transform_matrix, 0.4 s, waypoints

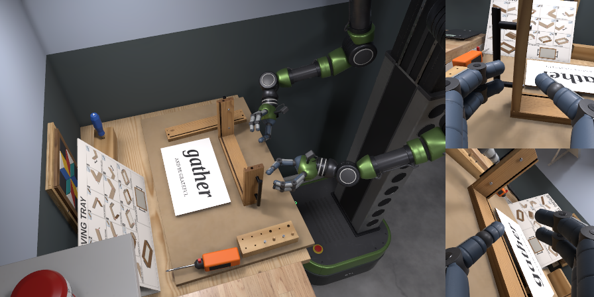R 414 -69 958, 62 78 9, 33 -37 87, 34, tips 0 -26 146, 12 25 146, -12 25 147. L 437 137 973, 100 7 0, 7 -100 0, 34, tips 0 26 146, 12 -25 146, -12 -25 146. Base. Camera 769 755 1951, -17 -62 -77, -96 29 -3
right matrix: -0.709 0.332 0.622 0.414 0.508 -0.371 0.777 -0.069 0.489 0.867 0.094 0.958; gripper: 0.034; thumb: 0.000 -0.026 0.146; index: 0.012 0.025 0.146; middle: -0.012 0.025 0.147
left matrix: -0.002 0.071 0.998 0.437 -0.005 -0.997 0.071 0.137 1.000 -0.005 0.002 0.973; gripper: 0.034; thumb: 0.000 0.026 0.146; index: 0.012 -0.025 0.146; middle: -0.012 -0.025 0.146
base: 0.000 0.000 0.000

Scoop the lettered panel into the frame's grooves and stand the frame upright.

right matrix: -0.432 0.267 0.862 0.429 0.501 -0.723 0.475 -0.092 0.750 0.637 0.178 0.965; index: 0.012 0.025 0.147
left matrix: -0.002 0.071 0.998 0.437 -0.005 -0.997 0.071 0.137 1.000 -0.004 0.002 0.973; thumb: 0.000 0.027 0.146; index: 0.012 -0.025 0.147; middle: -0.012 -0.025 0.147
